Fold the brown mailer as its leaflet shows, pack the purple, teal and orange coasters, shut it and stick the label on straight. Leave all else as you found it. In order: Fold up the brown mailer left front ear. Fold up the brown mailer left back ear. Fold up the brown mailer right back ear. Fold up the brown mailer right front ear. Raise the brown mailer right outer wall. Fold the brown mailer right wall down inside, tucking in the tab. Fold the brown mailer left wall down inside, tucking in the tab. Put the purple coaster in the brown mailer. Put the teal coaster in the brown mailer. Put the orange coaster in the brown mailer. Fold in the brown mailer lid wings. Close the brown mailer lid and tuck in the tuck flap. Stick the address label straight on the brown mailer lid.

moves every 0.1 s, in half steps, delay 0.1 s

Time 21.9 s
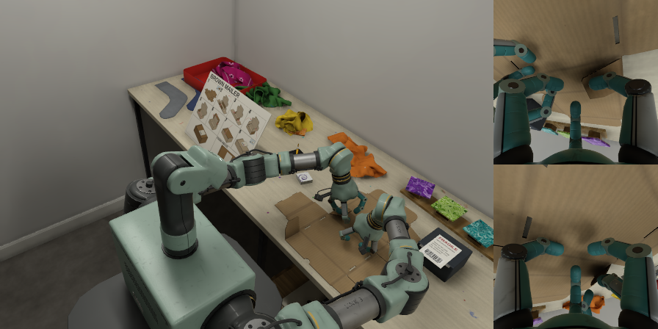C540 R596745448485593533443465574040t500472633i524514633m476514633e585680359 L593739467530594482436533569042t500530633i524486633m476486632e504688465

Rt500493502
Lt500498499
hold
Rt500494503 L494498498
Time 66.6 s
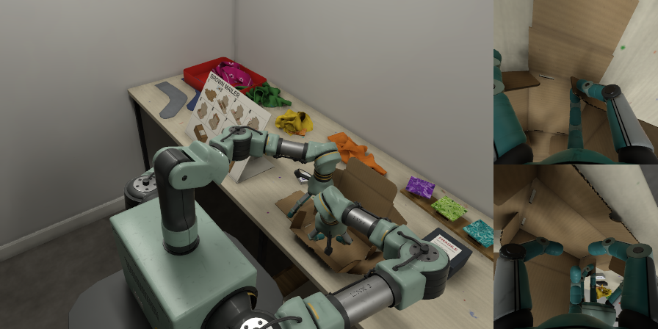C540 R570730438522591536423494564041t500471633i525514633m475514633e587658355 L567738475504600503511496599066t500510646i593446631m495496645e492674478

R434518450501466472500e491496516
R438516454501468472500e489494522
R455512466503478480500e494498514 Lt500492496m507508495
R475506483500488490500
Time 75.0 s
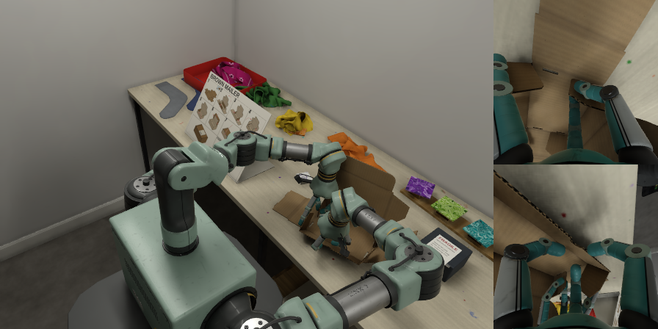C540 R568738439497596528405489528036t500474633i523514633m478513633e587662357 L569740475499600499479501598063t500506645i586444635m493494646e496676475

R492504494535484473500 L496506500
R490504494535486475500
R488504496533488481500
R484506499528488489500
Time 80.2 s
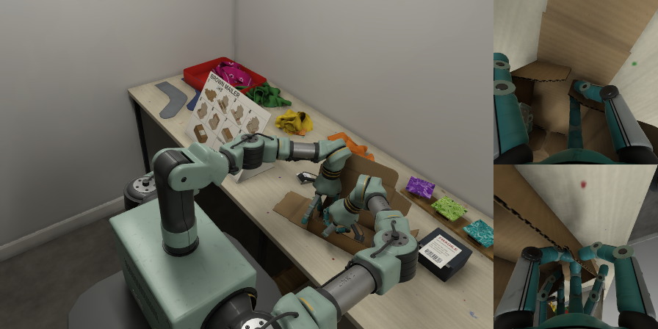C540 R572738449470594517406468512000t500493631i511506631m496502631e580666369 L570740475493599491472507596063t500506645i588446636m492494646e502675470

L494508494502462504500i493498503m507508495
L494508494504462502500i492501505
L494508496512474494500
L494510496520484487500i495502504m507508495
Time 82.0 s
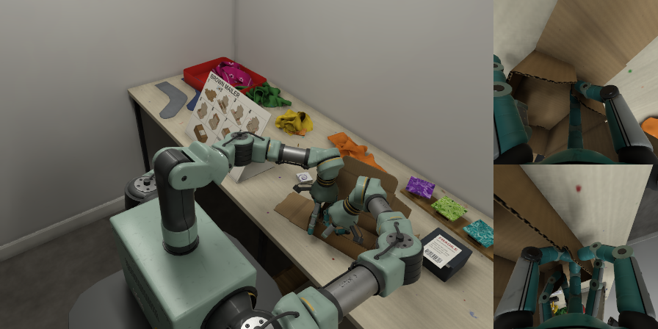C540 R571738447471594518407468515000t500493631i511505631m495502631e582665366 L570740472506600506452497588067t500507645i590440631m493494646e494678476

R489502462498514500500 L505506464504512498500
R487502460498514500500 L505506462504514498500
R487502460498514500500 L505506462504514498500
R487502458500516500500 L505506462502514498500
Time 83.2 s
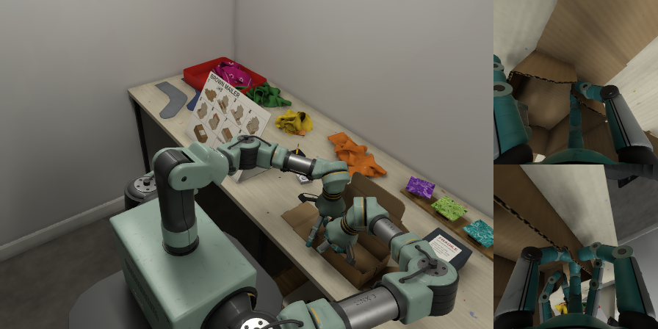C540 R568738432476594525413468537000t500493631i510505631m495502631e590662348 L573740455508600504475498597067t500507645i590440631m492495646e499678472

hold
hold
hold
Rt500507495i489495492m512494491
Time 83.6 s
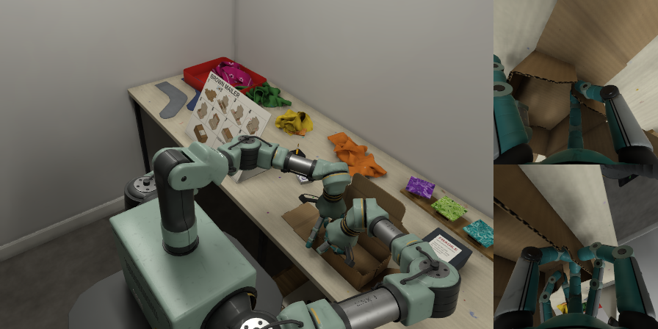C540 R568738431477594525413468538000t500493631i510505631m495502631e591662347 L573740455508600505476497597067t500507645i590440631m492495646e499678472

Rt500495501i501502501m497503501
Rt500476508i517510508m479514508
Rt500470509i523514509m474516509
Rt500476506i522513507m472517507
Rt500488502i512507503m485509503
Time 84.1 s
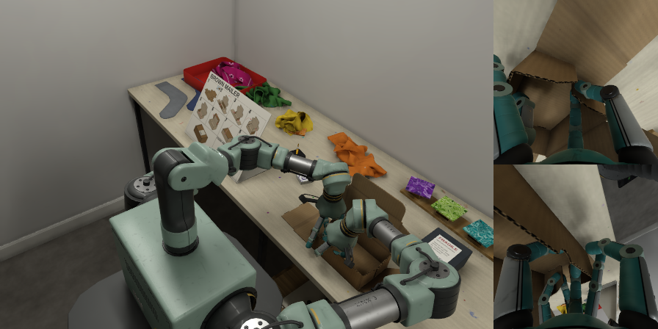C540 R568738430476594525413468538043t500469640i526515639m476513639e591662347 L573740455508600505476497597067t500507645i590440631m492495646e499678472

Rm494504500
hold
Rt500499501
Rt500500499
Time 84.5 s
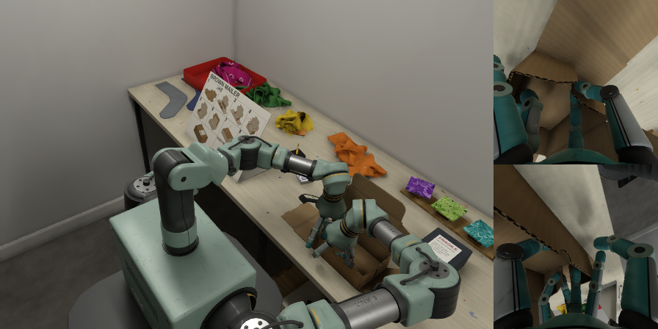C540 R568738430476594525413468538061t500462640i533519640m467519640e591662347 L573740455508600505476497597067t500507645i590440631m492495646e499678472

Rt500500499
hold
R504484490498498496500
R517456475492498490500
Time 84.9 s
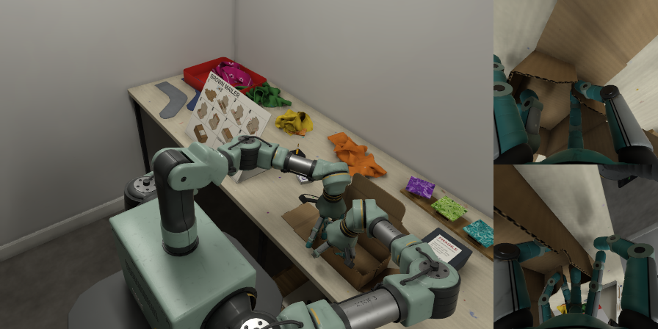C540 R568738430476594525413468538061t500462640i533519640m467519640e591662347 L573740455508600505476497597067t500507645i590440631m492495646e499678472

R529426461489498484500t500500501
R534412453485500479500e492420494
R540414445490506486500e497428474
R548420438500516494500
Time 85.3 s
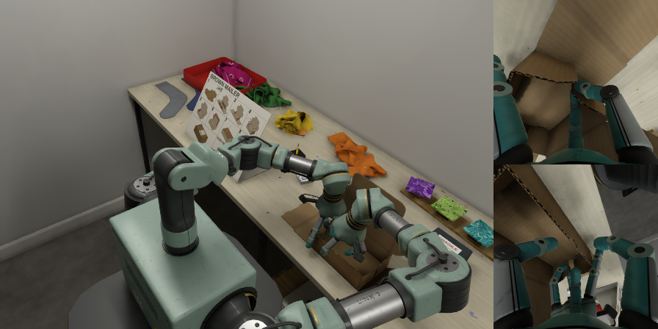C540 R573726424485597518411479539061t500462641i533519640m467520640e591652344 L573740455508600505476497597067t500507645i590440631m492495646e499678472

R558432428512526504500
R563440424520532511500
R565446422522534513500
R565448424524534515500
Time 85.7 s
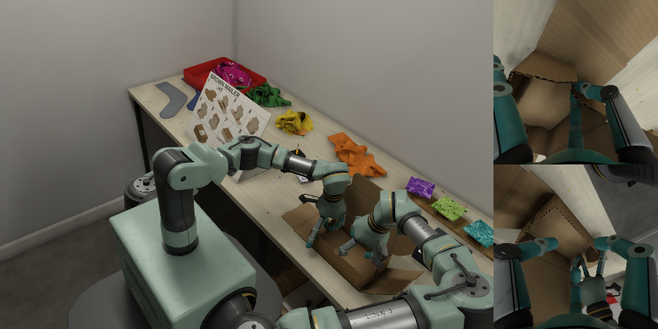C540 R582715414487596525416476549061t500462641i533519640m467520640e593644328 L573740455508600505476497597067t500507645i590440631m492495646e499678472

R573458422521532517500
R587476423517528519500
R599496423511522520500
R607510426505518522500
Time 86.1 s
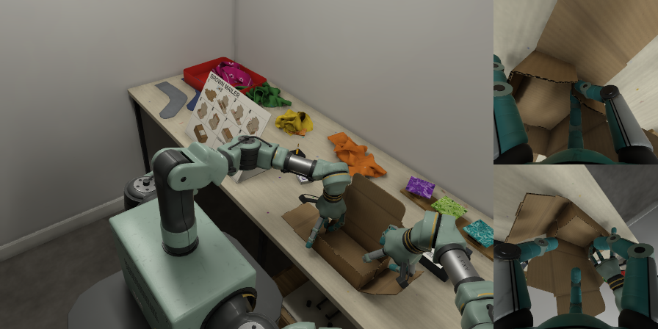C540 R597707399484589542432459561061t500462641i533519640m467520640e593648305 L573740454508600505476497597067t500507645i590440631m492495646e499678472

R607520428503516522500 L498510500502498498500
R606526430503514522500
R592544437509510524500
R570570448519506527500
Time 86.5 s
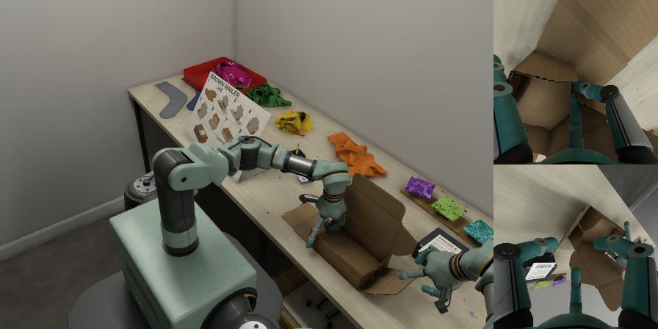C540 R614709388477586546443450565061t500462641i533519640m467520640e593654296 L573740454508600505476497597067t500507645i590440631m492495646e499678472

R539576465521504521500
R517554481516502513500
R502520494
L498510500
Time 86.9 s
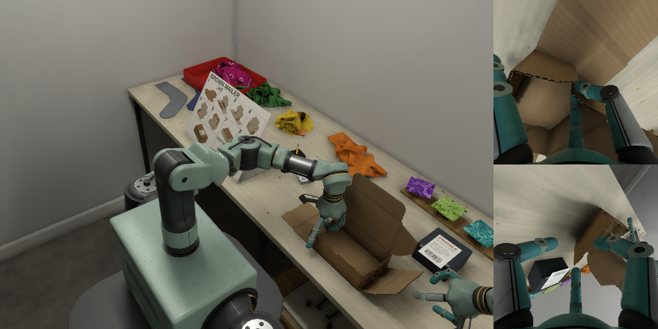C540 R624720381467576556453436560061t500462641i533519640m467520640e593664295 L573740454508600505476497597067t500507645i590440631m492495646e499678472

hold
hold
R492524506502500500500
R488548512504500502500
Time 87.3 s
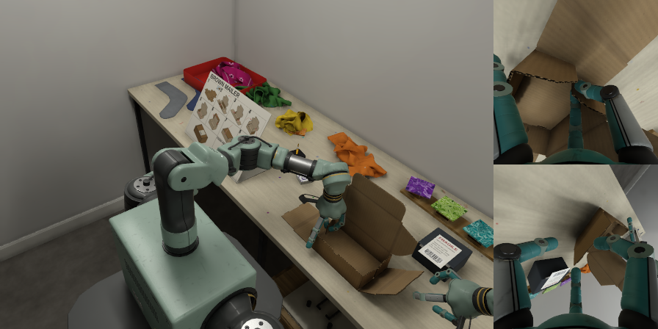C540 R624720381467576556453436560061t500462641i533519640m467520640e593665295 L573740454508600505476498597067t500507645i590440631m492495646e499678472

R485570518506500504500
R483568521506500504500
R467554541508500506500
R448534560508500506500
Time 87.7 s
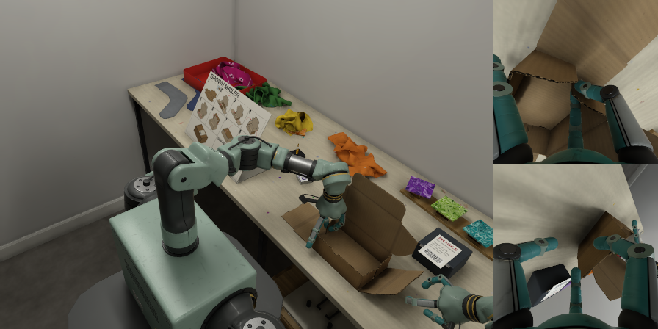C540 R622731384465573558454432558061t500462641i533519640m467520640e593670297 L573740454508600504476498597067t500507645i590440631m492495646e499678472

R437512574e508520556
R442500572e506508554
R448490566e508500558
R452488558e508502558
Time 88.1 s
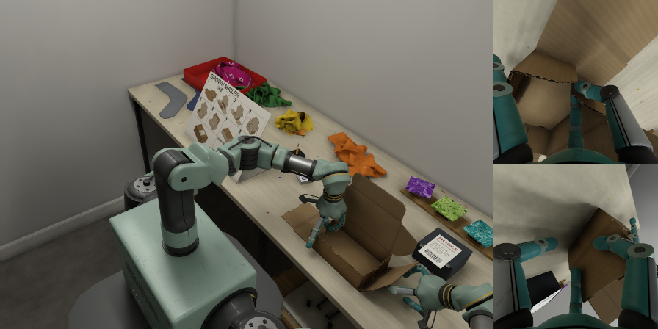C540 R613733396463571560456430556061t500462641i533519640m467519640e594674301 L573740454508600504476498597067t500507645i590440631m492495646e499678472

R456484553500500498500e508496556
R460482549498500496500e506492552
R462478547494500494500e506486556
R462478547490500494500i500501500
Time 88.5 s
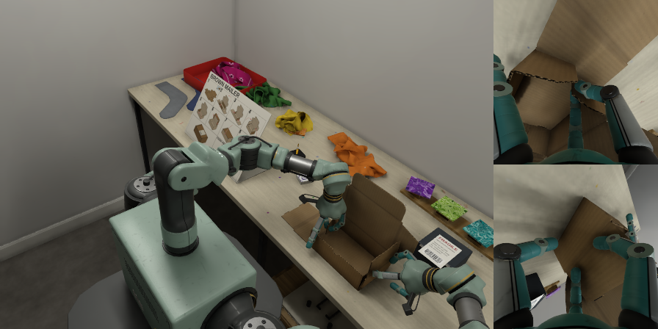C540 R606731406464571560455430556060t500462641i533518640m467519640e595671306 L573740454508600505476497597067t500507645i590440631m492495646e499678472

R460480549486500492500
R456488551484500489500i503507502
R465498539477502483500i504507502
R475510527471502479500i505508503
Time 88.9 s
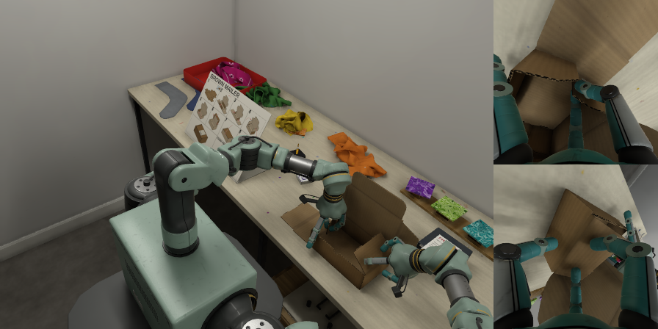C540 R600727413468578554452437561058t500462641i530516638m467519640e596666313 L573740454508600505476497597067t500507645i590440632m492496646e499678472

R485516516467502475500i505506503
R490518510467502475500i505504502
R490520508465502475500
R492520508465502475500
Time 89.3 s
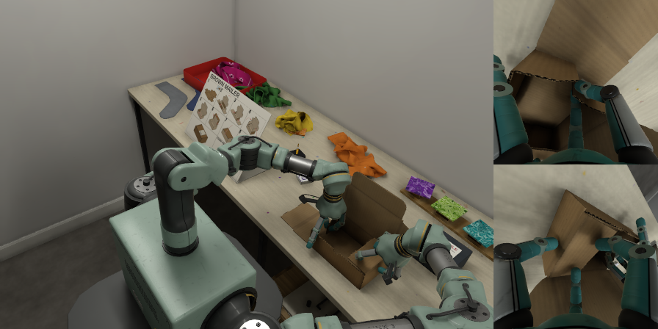C540 R598730416480590539445457572062t500462641i533522640m467519640e595657323 L573740454508600505476497597067t500507645i589440632m492495646e499678472

R492522508465502475500i503500501
R492524506467502473500i502499501
R492532504467502473500i501498501
R494538502469502475500i500497501
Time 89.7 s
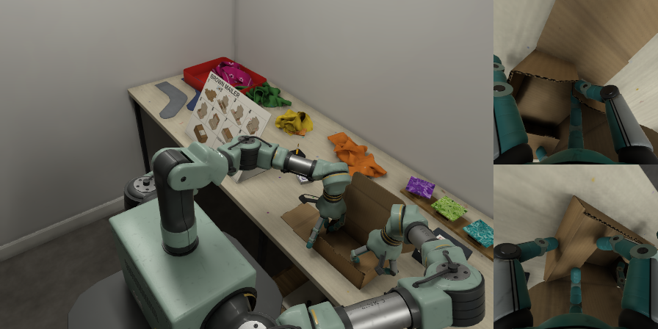C540 R598733417492597522442478578063t500462641i535523640m467519640e592650337 L573740454508600505476497597067t500507645i589440632m492495646e499678472

R496530502479502483500i500497501
R498518500i500496500
hold
Ri501497500
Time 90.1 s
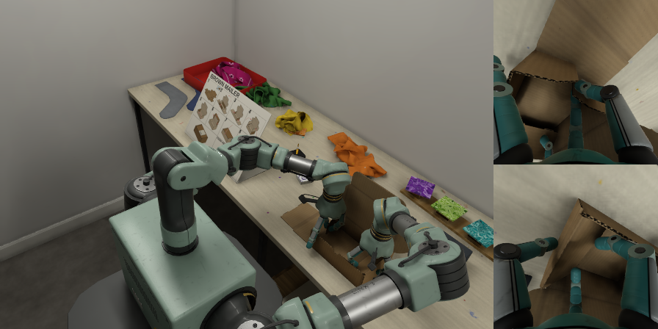C540 R598737417503600507441496581062t500462641i534521641m467519640e589648347 L573740454508600505476497597067t500507645i589439631m492496646e499678472

hold
Rt500502497i497496495m504498495
R502508496t500504494i496496494m504497494
R506512496i496496494m504497494
R508512494t500501500i496496495m504497496
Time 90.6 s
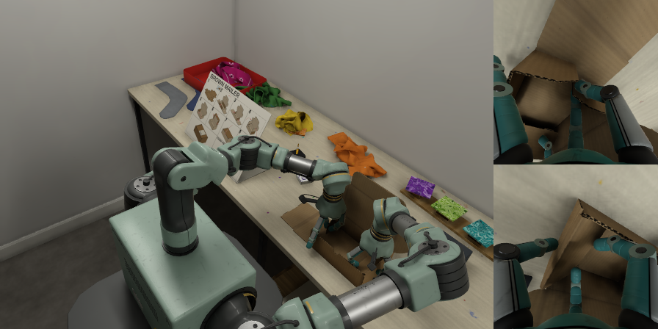C540 R598738417503600507441496581056t500463638i531519637m470518636e589648347 L573740454508600505476497597067t500507645i589440632m492496646e499678472

R506512494t500497504i495496497m504498498
R504510494i495496498m504498499
R502512492i495496499m504497500
R502512492m504497500
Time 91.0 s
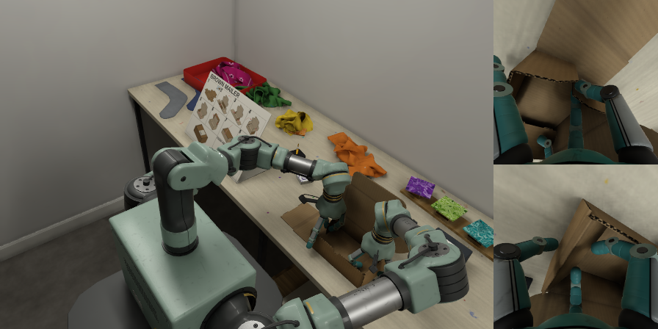C540 R599740417503600507441496581051t500462639i527517633m474515633e589649347 L573740454508600505476497597067t500507645i589440632m492496646e499678472

R502512490i496496499m504497500
R502512492i496497500m504497500
R502510492i496497500m504497500
R500508492502500502500i496497500m505497500
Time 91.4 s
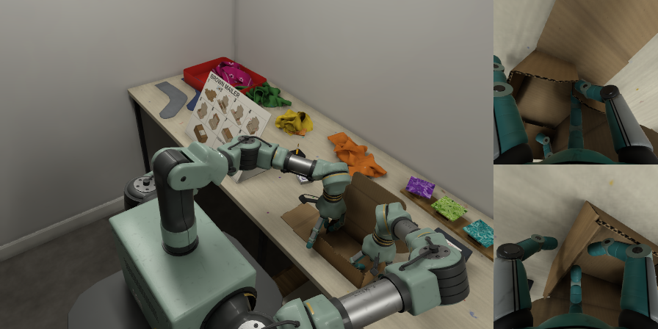C540 R600741416503600508441496581046t500461640i524514633m477514633e590650346 L573740454508600505476497597067t500507645i589440632m492496646e499678472

R500508490i496497500m504497500
R500508490i496497500m505497500
R502508492502500500500i496497500m505496499
R502508492502500502500i495496499
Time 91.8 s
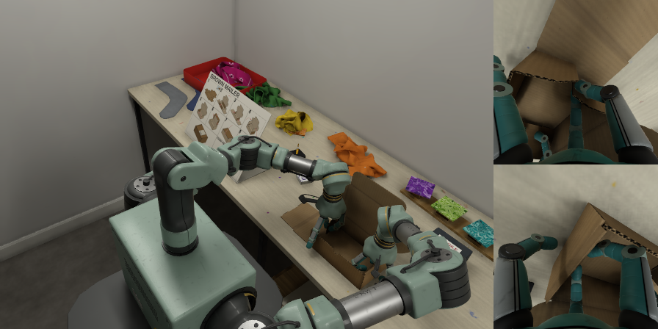C540 R600742415502600508441495581041t500461640i519512633m481513634e590651345 L573740454508600505476497597067t500507645i589440632m492496646e499678472

R502508490504500502500m505495499
R504508488504500502500i495495499
R504506488504500502500m504495499
R504506490504500504500i496495499m505495499
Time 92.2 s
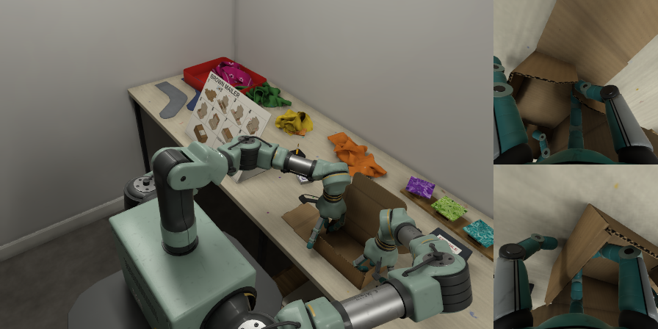C540 R601743415501599510441492580036t500461640i516511633m485512634e591652343 L573740454508600505475497597067t500507645i589439632m491496646e499678472

R502506490506500504500i495495499m505495499
R504508490506500504500m505494498
R502510490506500504500i495495498m505494498
R502510490506500504500i495494498m505494498
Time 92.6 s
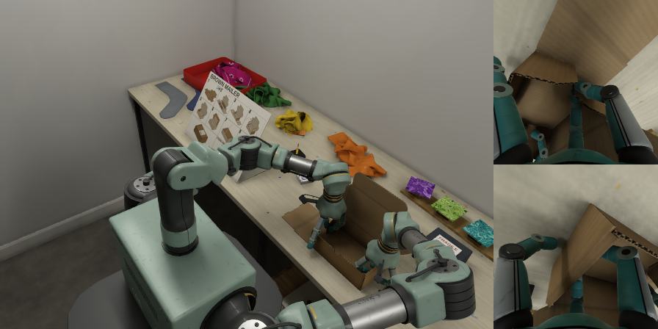C540 R601743414499599514441488580032t500462640i513511634m487511635e592654341 L573740454508600505475497597067t500507645i588438632m491495646e499678472

R500506494508500504500i495494499m500497499
R500506494506500504500
Ri495494498
Ri495494498
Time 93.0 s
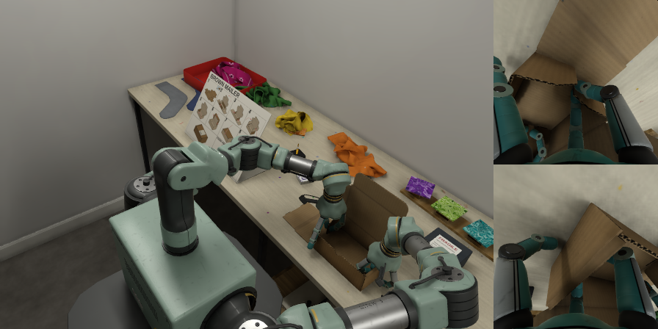C540 R601744414496598518441483579028t500462640i510509635m489509634e593655338 L574740454508600505475497597067t500507645i588438632m491495646e499678472

Ri495494498
Ri495493498
Rt500512494i491491492m508493494
Rt500520487i484487483m516489486
Rt500524483i479484475m521486479
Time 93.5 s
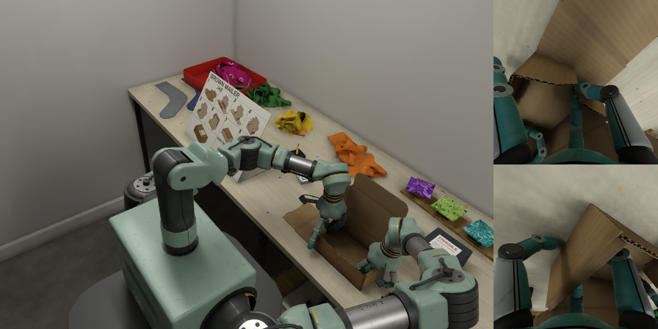C540 R601744414495598518441482579025t500464639i507508635m489508633e593656338 L574740454508600505475497597067t500507645i588438632m491495646e499678472

R500500494t500515489i482487479m518488482
R498494496t500515491i478486480m521488482
R498492496
Rt500515491m522488482
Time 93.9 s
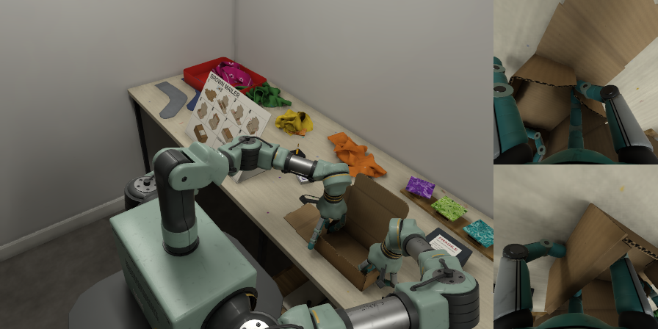C540 R602745414495598518441483579009t500476631i504503631m493504630e593656338 L574740454508600505475497597067t500507645i588438632m491495646e499678472

Rt500517490i476486478m523488480
Rt500517489
hold
Ri476487476m523489478
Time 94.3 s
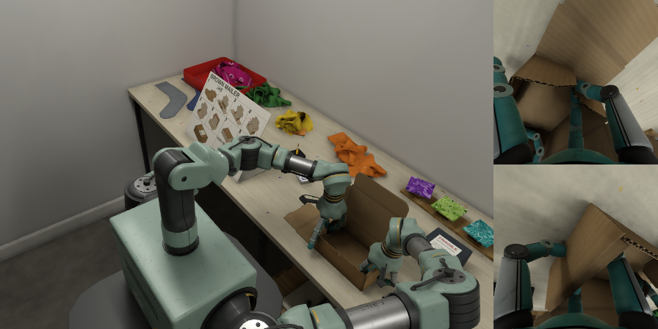C540 R602744414495598518441483579007t500477633i504502633m493502632e593656337 L574740454508600505475497597067t500507645i588438632m491495646e499678472

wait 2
R498504498
R496508500
R496508500
hold
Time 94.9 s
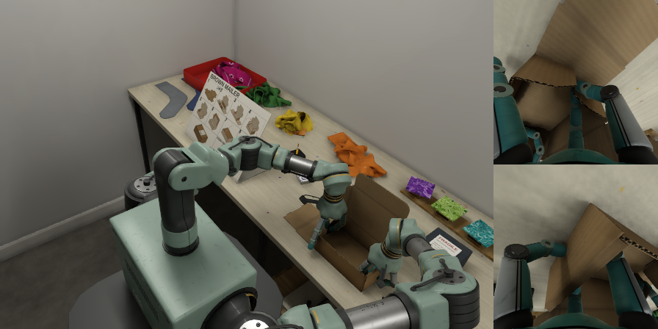C540 R602744414495598518441483579007t500477633i503501633m493501633e593656337 L574740454508600505475497597067t500507645i588438632m491495646e499678472

hold
Lt500507499i504498496m495497500
Li507497493
Li509497491
Lt500507499i507498493m495497500
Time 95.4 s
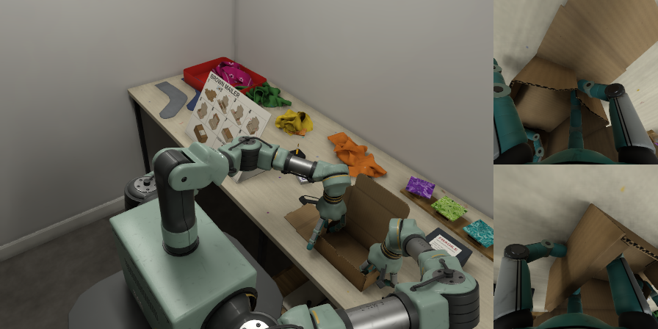C540 R602745414495598518441483579006t500477632i503500633m493500632e593656338 L574741454508600506475497597076t500512644i592436628m488493646e499678472

Lt500509500i501500499m495497499
Lt500511501i499504503m495497499
Lt500513502i500506503m494497500
Lt500514502i501507502m493496501
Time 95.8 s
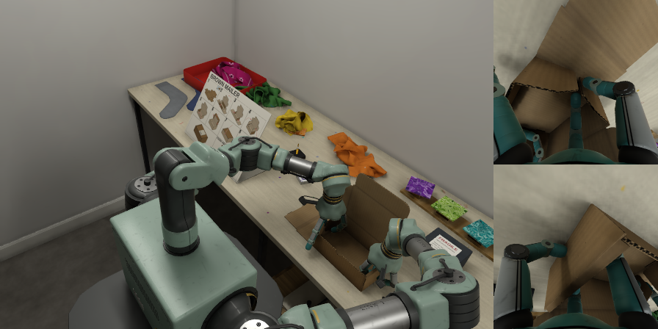C540 R602745414495598518441483579006t500477632i503500633m493500632e593656338 L574741455508599506475496597088t500523645i594437626m483490645e499679472

Lm492495501
Li501503500m492495501
Lm492495501
Lt500501500i502501499m494496500
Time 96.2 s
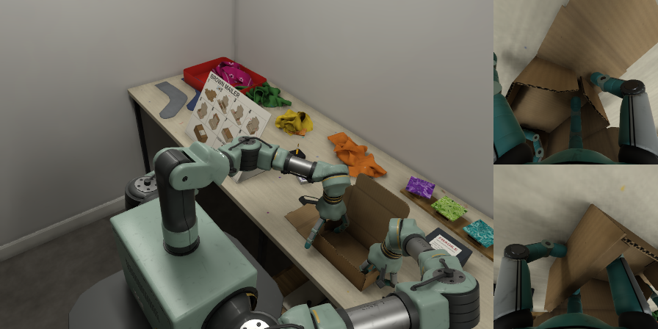C540 R602745414495598518441483579006t500477632i503500633m493500632e593656338 L574741455509599506475496597099t500534646i595444629m475486646e499678472

hold
Lm498499500
hold
L494500498
L492498498
hold
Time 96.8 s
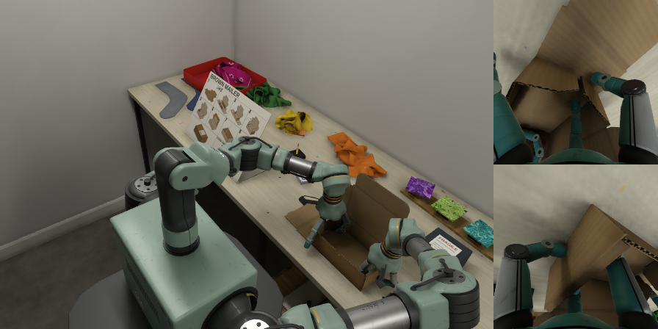C540 R602745414495598518441483579006t500477632i503500633m493500632e593656338 L574741455509599506475496597105t500535646i596445628m469482647e499678472

hold
hold
L494464500
L494430498500502500500
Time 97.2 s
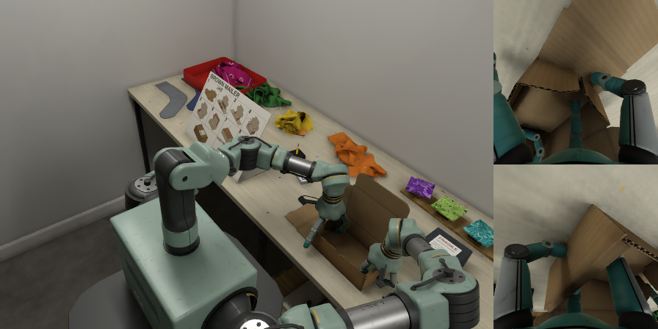C540 R602745414495598518441483579006t500477632i503500633m493500632e593656338 L573741455509599506475496597105t500535646i596445628m469482647e499678472

L496410496500512498500
L498424490498524498500
L500448488496536498500
L504468486496542498500
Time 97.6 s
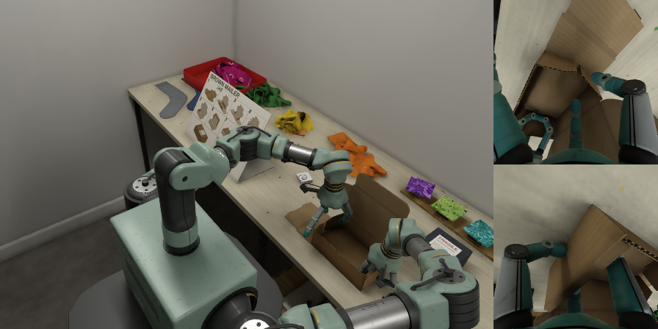C540 R602745414495598518441483579006t500477632i503500633m493500632e593656338 L573727454510599505484497599105t500535646i596445628m469482647e498670474

L507482484494544498500
L507488484494544496500
L507490484494544496500
L507490484496546496500
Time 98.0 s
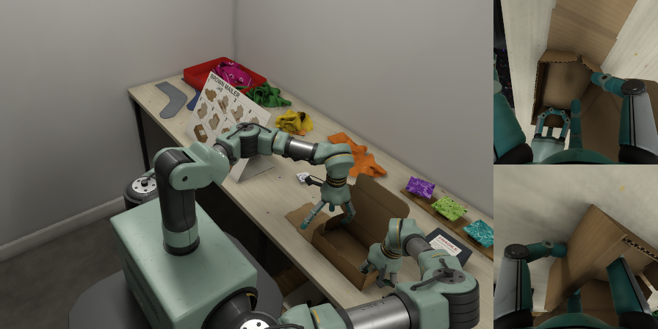C540 R602745414495598518441483579006t500477632i503500633m493500632e593656338 L574724452511599499507500600105t500535646i596445628m469482647e498667474

L507490484496546496500
L507490484496542498500
L502494488496530498500
hold
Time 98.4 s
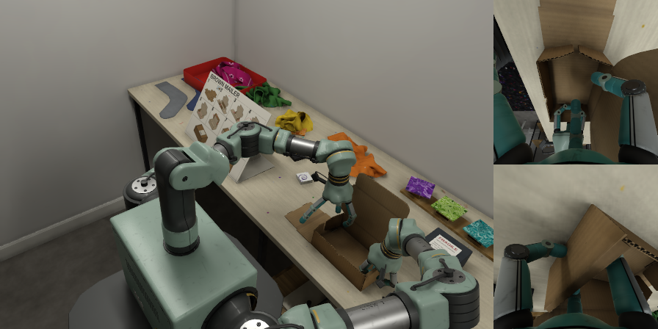C540 R602745414495598518441483579006t500478632i503500633m493500632e593656338 L576722449513599494534502594105t500535646i596445628m469482647e499666473

L496500498
hold
hold
Lt500494502i491505508m488493501
Li489506509
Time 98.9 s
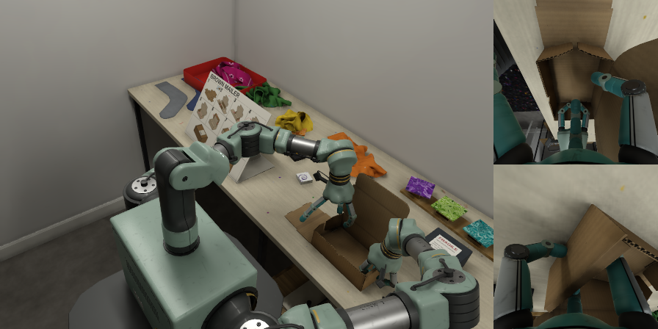C540 R602745414495598518441483579006t500478632i503499633m493500632e593656338 L577721448512599492540503591105t500535646i596445628m469482647e499666473

Lt500493502i489506509m488493501
Lt500490500i489506508m488493500
Lt500489499i488507507m488493499
Lt500488498i488507507m488493499
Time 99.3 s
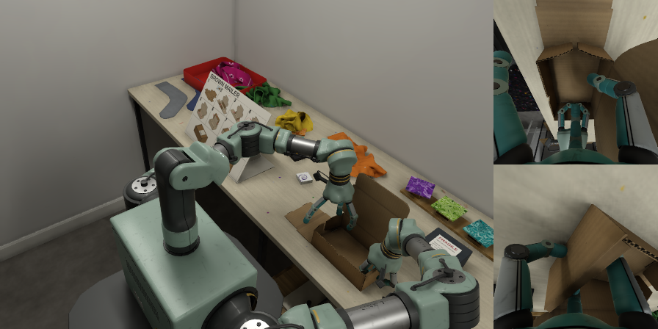C540 R602745414495598518441483579006t500478632i503499633m493500632e593656338 L577721448512599492540503592102t500529648i586450637m458475648e499666473

Li488507506m488493498
Li488507505m488493497
Li488507505m488493497
Li487507504m488493496
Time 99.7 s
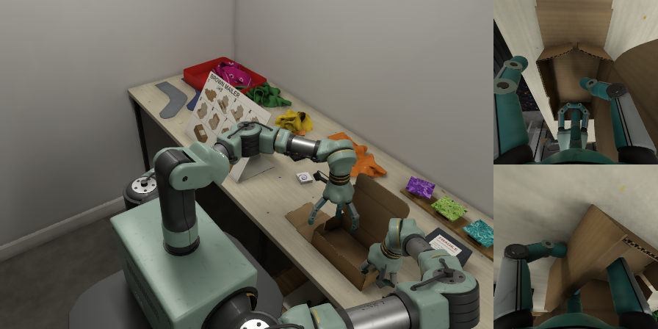C540 R602745414495598518441483579006t500478632i503499633m493500632e593656338 L577721448512599492540503592094t500516647i570459645m442466646e499666473

Li487507503m488493495
Li487507503m488493495
Li487507502m488493494
Li500500498m504502504
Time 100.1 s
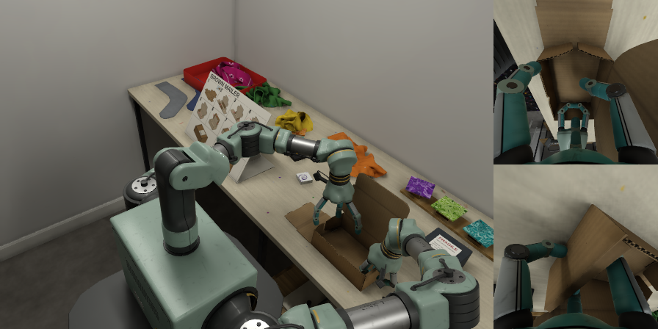C540 R602745414495598518441483579006t500478632i503499633m493499632e593656338 L577721448512599492540503592093t500515647i555468650m428458641e499666473

Li487508501m499500501
Rt500515490 Li488508500m493496496
Li488507500m488493493
Li488507499m489494493
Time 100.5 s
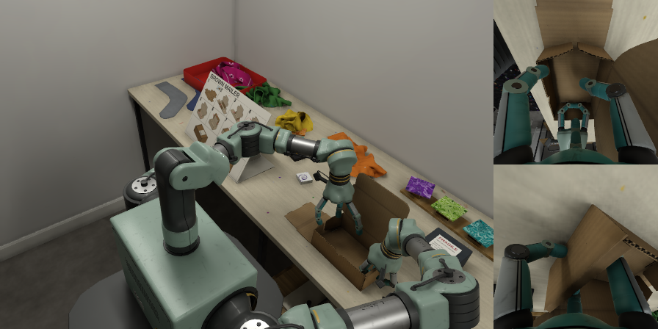C540 R602745414495598518441483579006t500478632i503499633m493499632e593656338 L577721448512599492540503592087t500515647i544475651m424456641e499666473

Li488507499m493496496
Lm495497497
Li490506499m496497497
Li490505498m496498497
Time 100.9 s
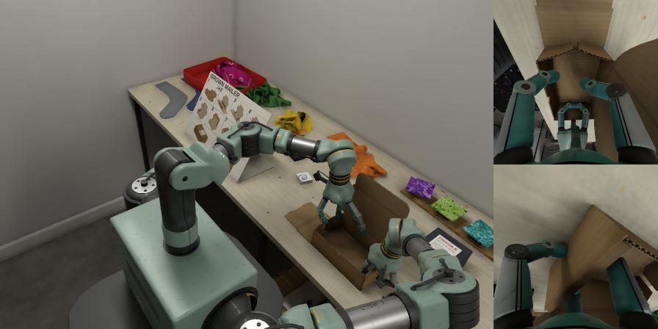C540 R602745414495598518441483579006t500478632i503499633m493499632e593656338 L577721448512599492540503592085t500515647i531483650m412449634e499666473

Li491505498m496498497
Li491505498
Li492505499m497498498
Li493504499m497498498
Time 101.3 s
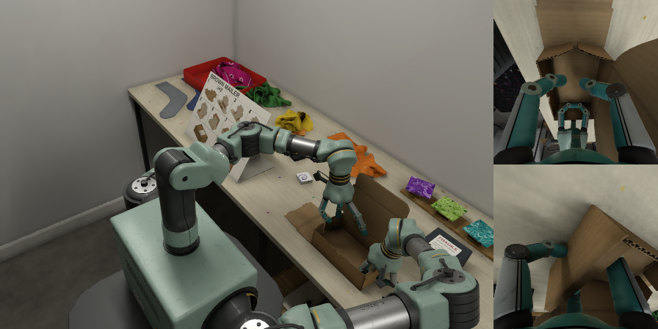C540 R602745414495598518441483579006t500478632i503499633m493499632e593656338 L577721448512599492540503592080t500515647i520488648m409447632e499666473

Lm497498497
L498504496m497498497
L511528480496500496500m497498497
L525556463490502492500
